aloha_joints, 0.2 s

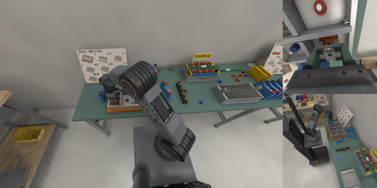R joints -43 38 94 0 48 134, 419 336 99, -1 -1 -100, -100 2 1, 54. Torso joints 522. Base. Head -5 56. Camera 11 160 718, 56 -5 -83, -9 -100 0
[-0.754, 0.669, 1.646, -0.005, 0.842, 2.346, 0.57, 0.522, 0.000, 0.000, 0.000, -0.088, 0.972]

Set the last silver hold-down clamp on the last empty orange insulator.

[-0.754, 0.696, 1.649, -0.004, 0.810, 2.343, 0.47, 0.522, 0.000, 0.000, 0.000, -0.089, 0.970]
